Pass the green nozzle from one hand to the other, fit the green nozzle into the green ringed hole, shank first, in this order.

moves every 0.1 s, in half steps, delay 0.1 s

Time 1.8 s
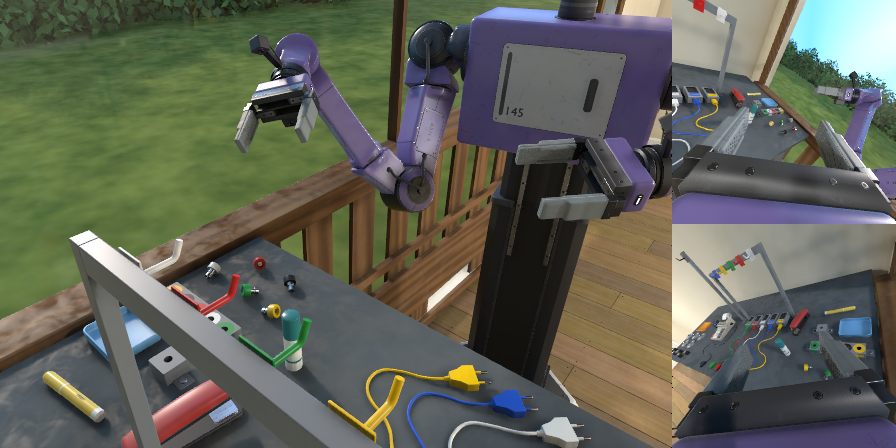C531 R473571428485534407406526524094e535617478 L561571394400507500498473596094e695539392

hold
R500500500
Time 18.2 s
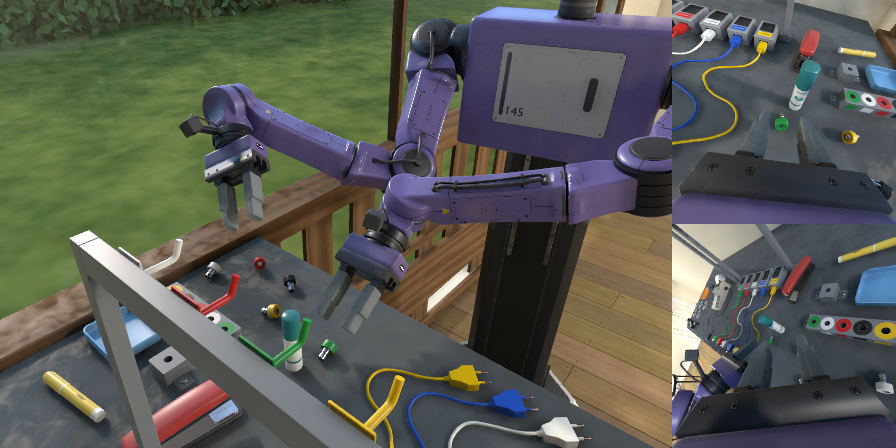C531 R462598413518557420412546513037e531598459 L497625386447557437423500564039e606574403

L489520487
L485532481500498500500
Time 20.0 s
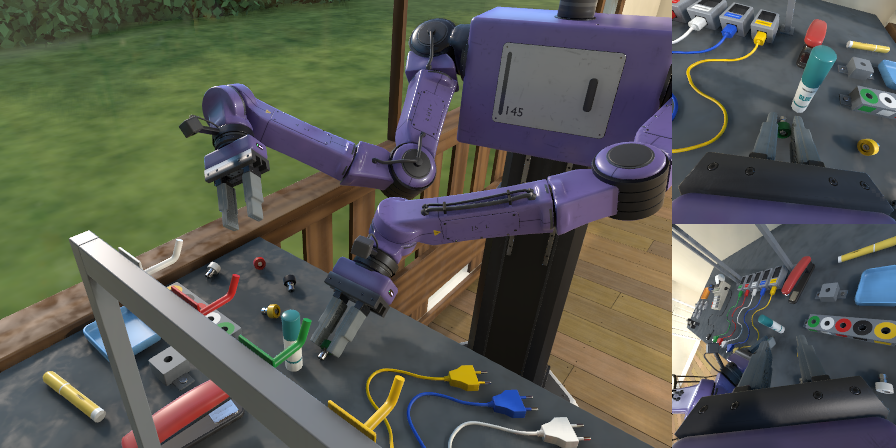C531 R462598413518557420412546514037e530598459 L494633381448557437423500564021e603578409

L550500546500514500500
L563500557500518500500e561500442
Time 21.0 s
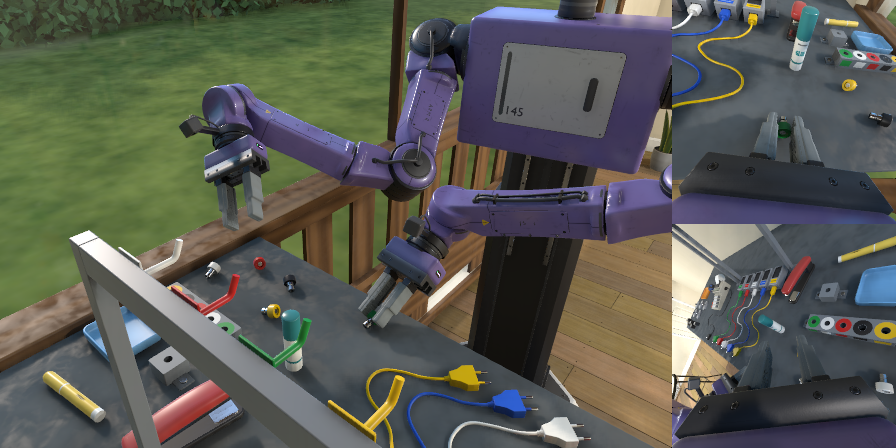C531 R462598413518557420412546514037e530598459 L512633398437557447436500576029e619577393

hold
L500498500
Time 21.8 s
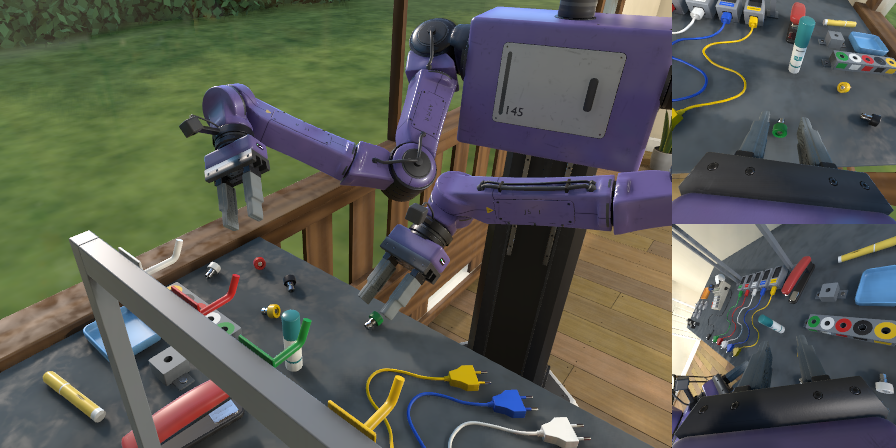C531 R462598413518557420412546514037e531598459 L513628399440562449436500576040e620573392

L494492494532492465500
L494496494533492464500
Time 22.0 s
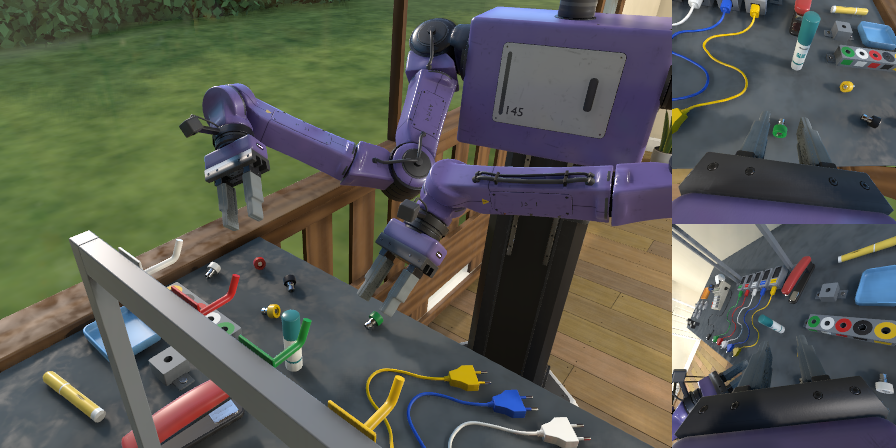C531 R462598413518557420412546514037e531598459 L512627398447571454434499575029e618571392

L493498492532492465500
L492498493533494468500
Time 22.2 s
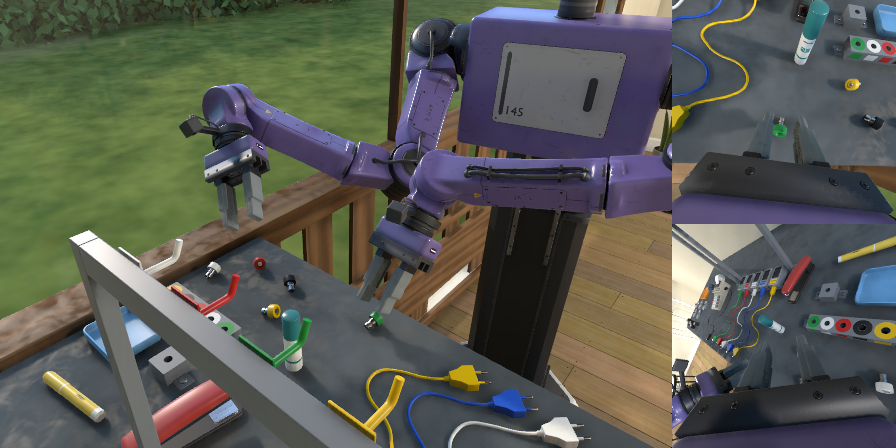C531 R462598413518557420412546514037e531598459 L512626397455580459432500573030e615569394

L493500496530494471500
L495500497525496475500
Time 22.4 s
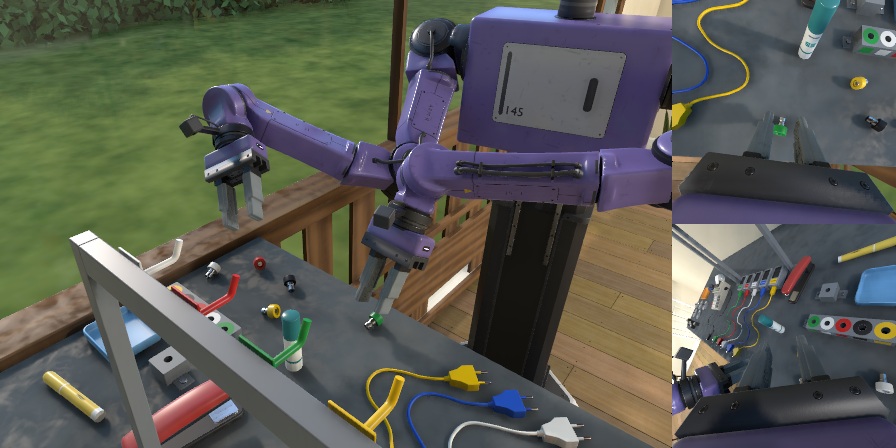C531 R462598413518557420412546514037e531598459 L511626397464587466430500572030e612568396

L496502498519496481500
L499502497514498487500
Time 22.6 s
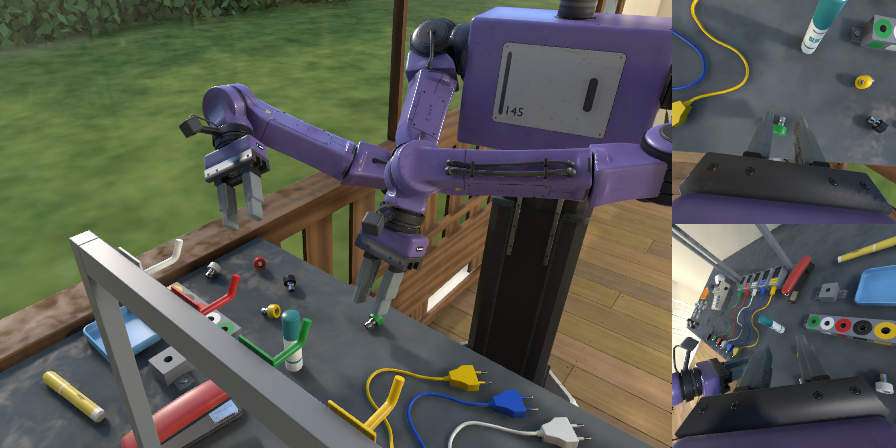C531 R462598413518557420412546514037e531598459 L511626396472592472429500571030e609567398

L501502498509498491500
hold
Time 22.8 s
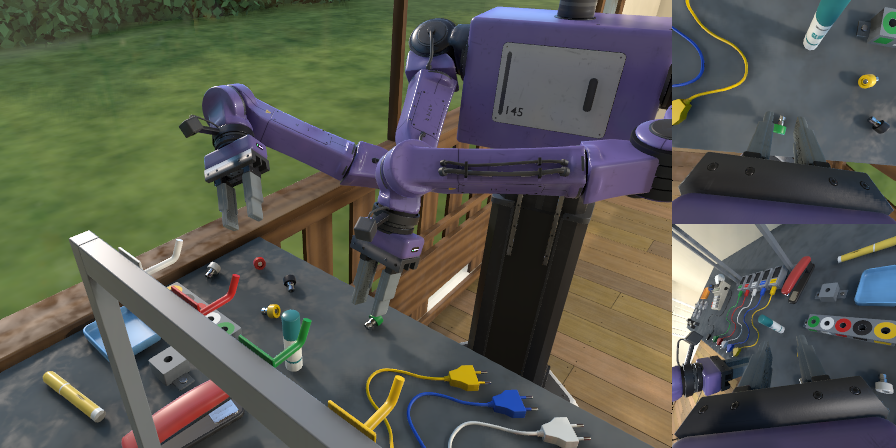C531 R462598413518557420412546514037e531598459 L510627396476594477429499570030e607566400

hold
hold
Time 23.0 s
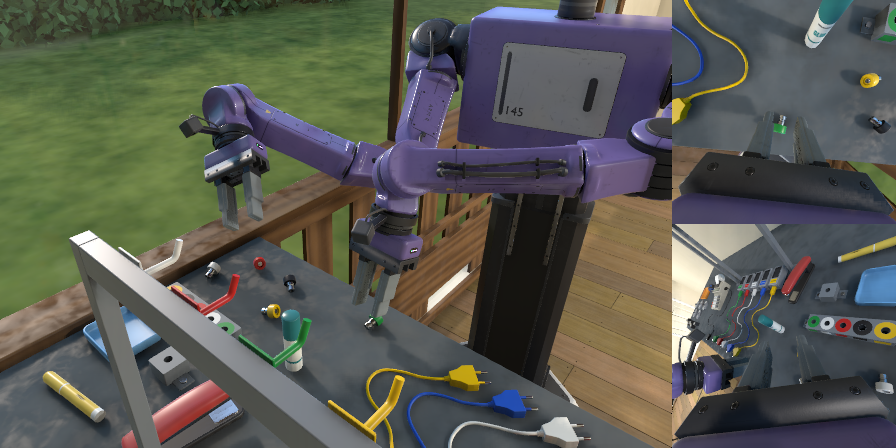C531 R462598413518557420412546514037e531598459 L511627396478595478429499570030e606566401

hold
L496512498497506501500
L494522494497514501500
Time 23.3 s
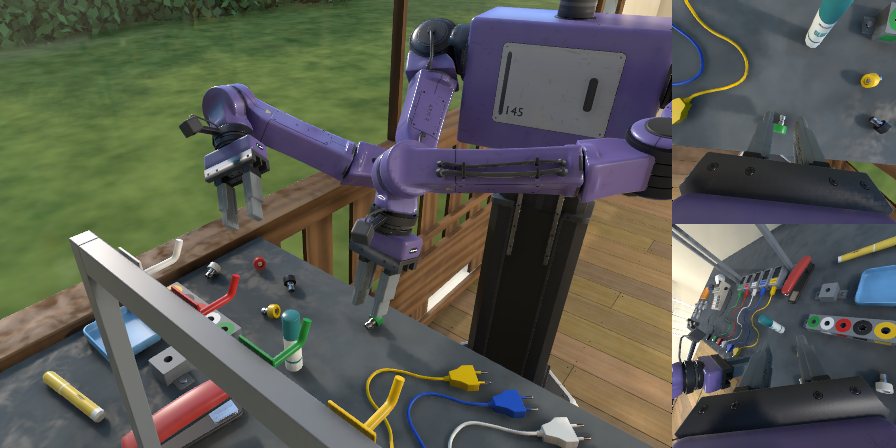C531 R462598413518557420412546514037e531598459 L511627396478595478429500570030e606566401

L491534491498518499500
L491536491500520500500
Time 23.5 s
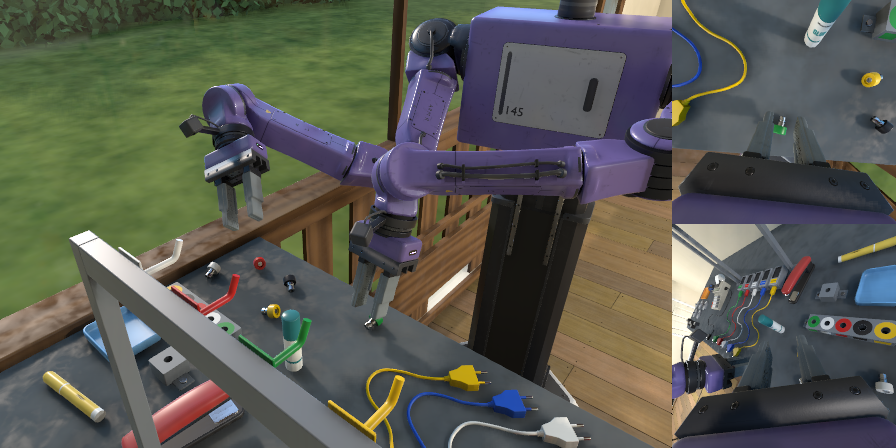C531 R462598413518557420412546514037e531598459 L510628396478595478430500572030e606567401

L492534493500514500500
L496528495
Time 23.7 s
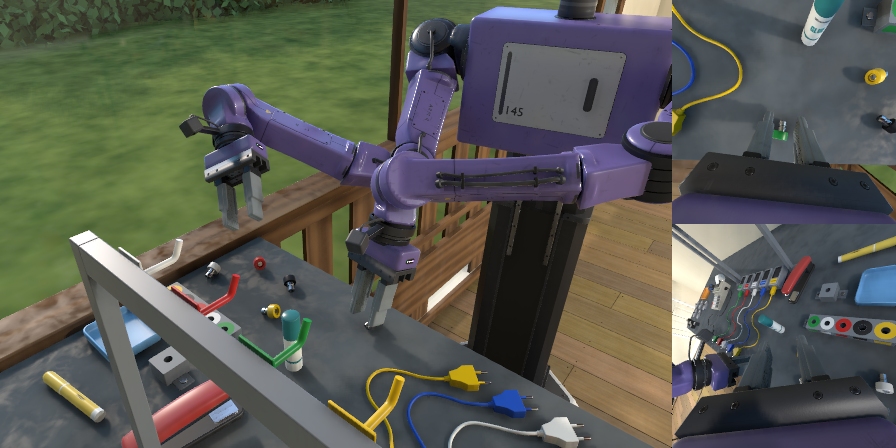C531 R462598413518557420412546514037e531598459 L509631395477595479434500576030e605568402

L496518498
L498514499
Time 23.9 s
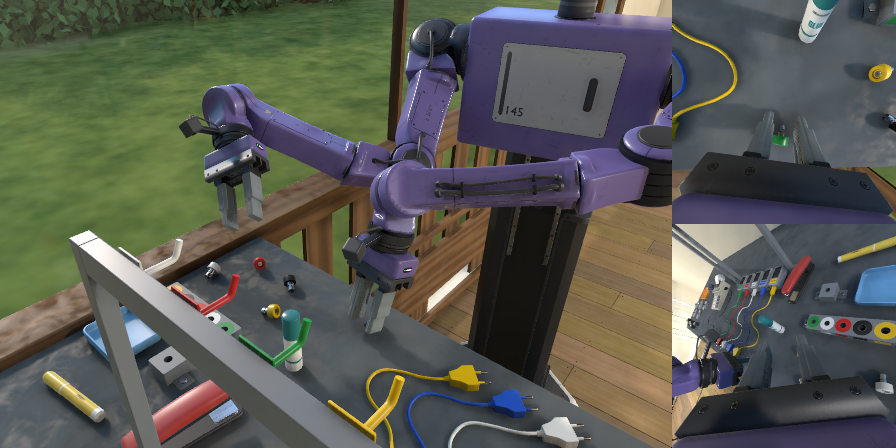C531 R462598413518557420412546514037e531598459 L509634395476595480437500578030e605570402

L498508499
hold
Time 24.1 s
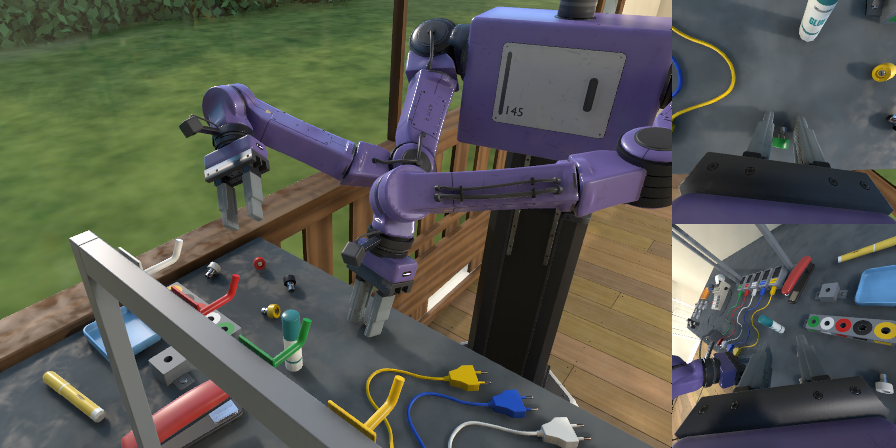C531 R462598413518557420412546514037e531598459 L509635395476595480437500578030e605570403

L499502497
hold
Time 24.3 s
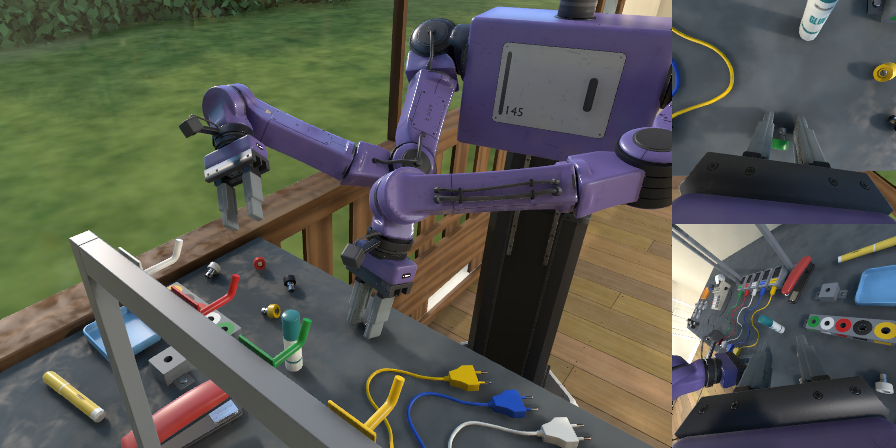C531 R462598413518557420412546514037e531598459 L508635394476595480437500578030e605571403

L500500500500500500477
hold
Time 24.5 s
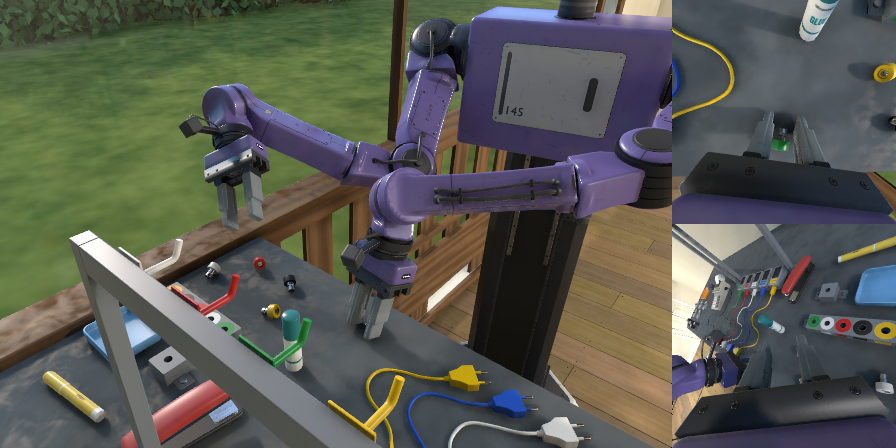C531 R462598413518557420412546514037e531598459 L508636394476595480437500578030e605571403

hold
hold
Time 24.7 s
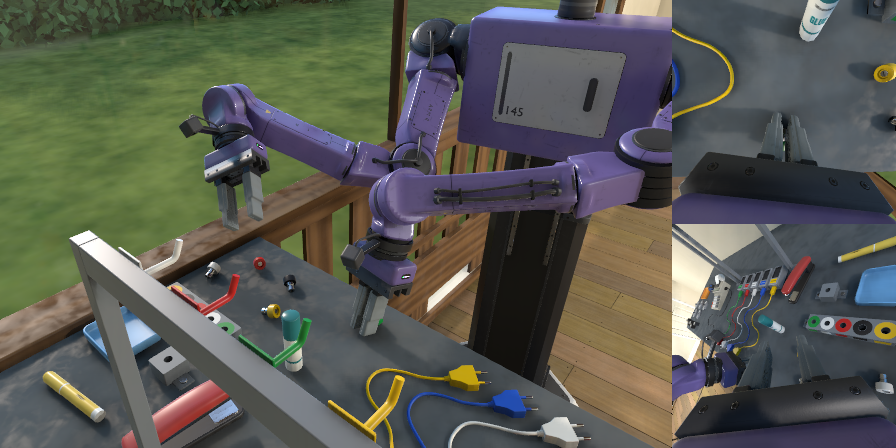C531 R462598413518557420412546514037e531598459 L508636394476595480437500578010e605571403

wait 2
R504500502495496504500 L499486502502498501500
R508502502493492510500 L496474503505496503500
R513504505486488517500 L494468503514488508500
